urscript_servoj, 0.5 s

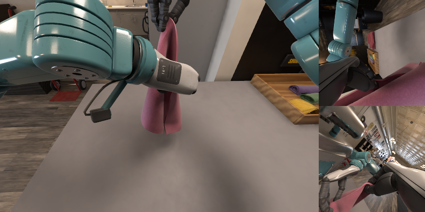R joints 118 11 -61 49 140 -100 -55, 474 -8 1237, -19 32 -93, -46 81 37, 0, tips 18 39 126, 22 51 126, 7 48 125. L joints 108 26 -69 128 64 -66 -9, 444 -44 1110, 75 -14 -64, 19 98 0, 0, tips 15 -37 125, 22 -50 125, 3 -48 125. Torso joints 226. Base. Head 0 43. Camera 185 0 1285, 73 0 -68, 0 -100 0
servoj([2.0614, 0.1910, -1.0611, 0.8570, 2.4471, -1.7474, -0.9611]) # right
rq_move(255) # right
set_thumb([0.018, 0.039, 0.126]) # right
set_index([0.022, 0.051, 0.126]) # right
set_middle([0.007, 0.048, 0.125]) # right
servoj([1.8893, 0.4563, -1.2100, 2.2294, 1.1123, -1.1526, -0.1578]) # left
rq_move(255) # left
set_thumb([0.015, -0.037, 0.125]) # left
set_index([0.022, -0.050, 0.125]) # left
set_middle([0.003, -0.048, 0.125]) # left
set_torso([0.226])
set_base([0.000, 0.000, 0.0000])
set_head([0.0002, 0.7489])

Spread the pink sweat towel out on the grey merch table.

servoj([2.0620, 0.1900, -1.0612, 0.8550, 2.4473, -1.7490, -0.9617]) # right
set_thumb([0.019, 0.076, 0.107]) # right
set_index([0.019, 0.027, 0.113]) # right
set_middle([0.005, 0.037, 0.118]) # right
set_thumb([0.019, -0.074, 0.108]) # left
set_index([0.017, -0.026, 0.113]) # left
set_middle([0.005, -0.038, 0.119]) # left
set_base([0.000, 0.000, 0.0001])
